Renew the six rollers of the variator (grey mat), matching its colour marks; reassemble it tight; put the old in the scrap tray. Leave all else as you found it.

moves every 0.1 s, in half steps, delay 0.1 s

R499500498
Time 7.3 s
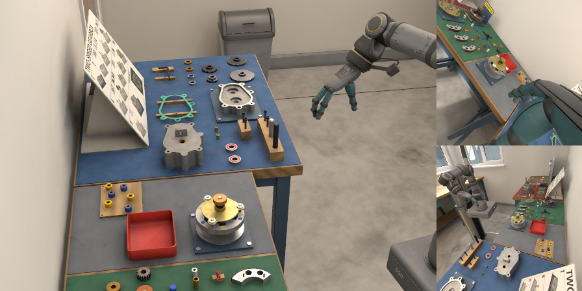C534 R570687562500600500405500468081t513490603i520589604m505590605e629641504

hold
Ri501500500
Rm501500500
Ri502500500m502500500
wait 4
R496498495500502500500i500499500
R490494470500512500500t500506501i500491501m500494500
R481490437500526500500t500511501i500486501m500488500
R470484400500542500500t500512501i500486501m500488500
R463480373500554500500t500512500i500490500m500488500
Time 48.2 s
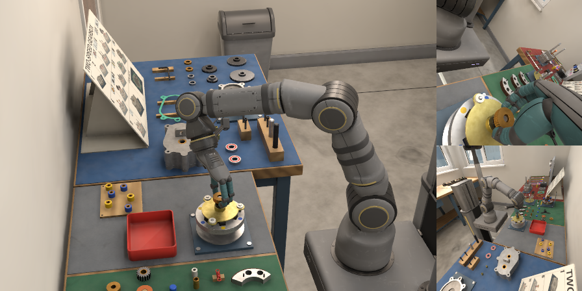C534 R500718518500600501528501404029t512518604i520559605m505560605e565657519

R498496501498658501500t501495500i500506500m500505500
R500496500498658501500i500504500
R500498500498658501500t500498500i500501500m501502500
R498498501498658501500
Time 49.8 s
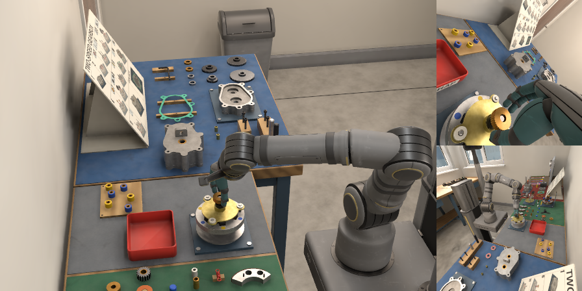C534 R500716518500600499482500598038t513514604i520564605m506565605e585663481

R498506501500650497500
R498506501499612498500
R500504503499566498500
hold
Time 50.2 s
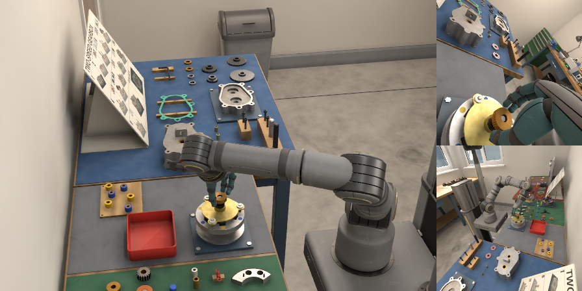C534 R500717518499600501557500582038t513514604i520564605m506565605e563672475

hold
hold
hold
Rt500503500i500498500m500497500
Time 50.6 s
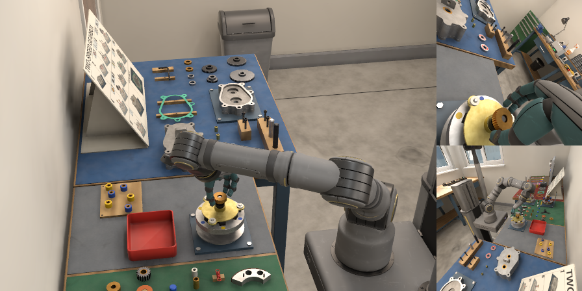C534 R500717518500600500567500574038t513514604i520564605m506565605e560674475

R498500501500498500500t500505500i500496500m500495500
R498500501500494500500t500505500i500496500m500495500
R498500501500484500500t500504500i500496500m500495500
R501498502500446500500t500504500i500496500m500496500
R501498502500406500500t500508498m500496498
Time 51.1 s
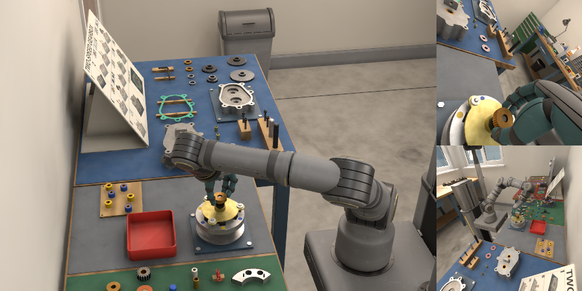C534 R500717518500600500565500576029t513518604i520560605m506560606e561674475

R501498502500372500500t503529490i499488497m499487494
R501498502500354500500t505543477i498479492m499479489
R500498503500348500500t505543476i497478491
R500498503502346499500t504541478m499479490
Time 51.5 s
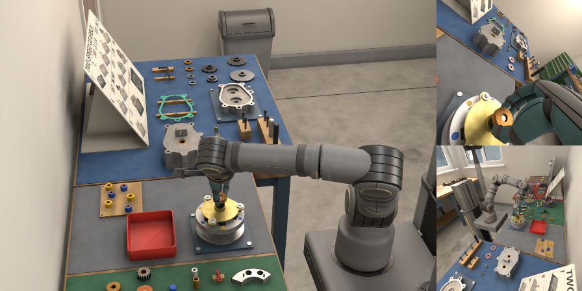C534 R500717518499600500504500600023t514521604i521557605m506557604e582664480

R498498501502346499500t503537482i497482493m498481492
R498498501502346499500t502531487i499485495m497484494
R498498501500344500500t501524492i499489497m496488496
R498498501501346502500t500516495i498493498m497491497
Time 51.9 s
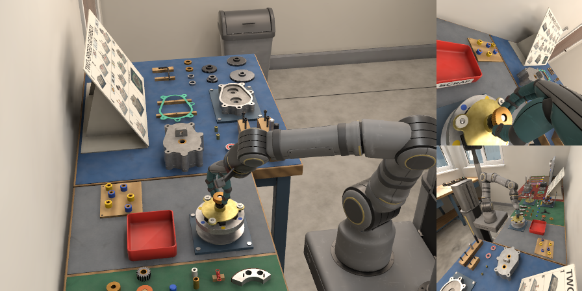C534 R500717518501600499429501571024t514521604i521557605m507557605e599659494

R498498501501346502500t500511497i498495499m499493498
R498498501500346503500t499508498i499496499m500495498e498480611
R500498503500346503500t499506499m500495499
R498498501500344503500t499508498i499494499m500493498
